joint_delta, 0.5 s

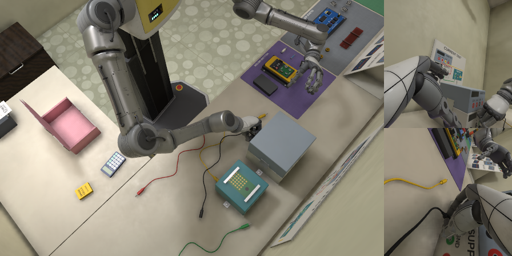R joints 49 42 -94 94 -1 -24 31, 606 -79 32, 47 -9 -88, 20 98 0, 0, tips 19 43 121, 18 67 123, 7 49 68, -11 47 60. L joints 27 19 5 61 117 -76 -50, 652 156 166, -10 -95 -30, -68 29 -67, 104, tips 9 10 133, 25 -112 135, 6 -113 135, -11 -113 131. Torso joints 865. Camera 758 -590 1234, -30 30 -91, 81 59 -7

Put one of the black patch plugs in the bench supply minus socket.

R505499499491506508498501t499519492i504482490m500500500r500499500 L502500500497500499499500t500500500m500500500
